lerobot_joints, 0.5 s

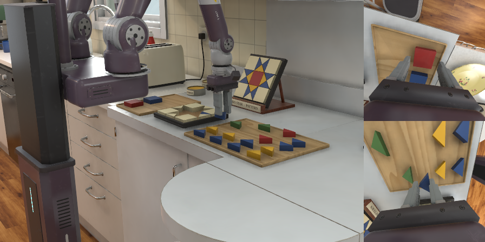R joints 0 24 39 98 -1 19 -90, 406 -191 71, 1 -1 -100, -100 -1 -1, 28. L joints 24 26 35 109 2 9 -23, 343 310 59, 1 0 -100, -5 100 0, 70. Torso joints 841. Base. Camera -618 -1460 499, 54 80 -27, 82 -57 -4
{"right_j1.pos": 0.1, "right_j2.pos": 24.1, "right_j3.pos": 39.1, "right_j4.pos": 97.8, "right_j5.pos": -1.1, "right_j6.pos": 18.6, "right_j7.pos": -89.8, "right_grip.pos": 29, "left_j1.pos": 23.6, "left_j2.pos": 26.1, "left_j3.pos": 34.9, "left_j4.pos": 109.3, "left_j5.pos": 2.1, "left_j6.pos": 9.5, "left_j7.pos": -23.1, "left_grip.pos": 75, "t1.pos": 840.8, "forward.pos": 0.0, "left.pos": 0.0, "turn_left.pos": 0.0}

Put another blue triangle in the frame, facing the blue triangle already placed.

{"right_j1.pos": -16.6, "right_j2.pos": 24.4, "right_j3.pos": 37.7, "right_j4.pos": 96.6, "right_j5.pos": -0.4, "right_j6.pos": 21.3, "right_j7.pos": -72.6, "right_grip.pos": 26, "left_j1.pos": 23.6, "left_j2.pos": 26.1, "left_j3.pos": 34.9, "left_j4.pos": 109.3, "left_j5.pos": 2.2, "left_j6.pos": 9.5, "left_j7.pos": -23.1, "left_grip.pos": 75, "t1.pos": 840.7, "forward.pos": 0.1, "left.pos": 0.0, "turn_left.pos": 0.0}
